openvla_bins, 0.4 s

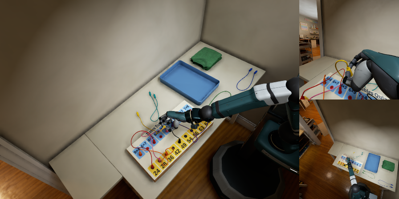R 71 148 1003, -55 74 39, -73 -65 21, 1, tips 18 35 107, 19 57 108, 6 45 62. Base. Camera 1098, -8 -61 -79

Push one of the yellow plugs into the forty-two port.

151 170 152 72 155 141 0 128 128 127 128 128 127 128 128 129 128 128 128
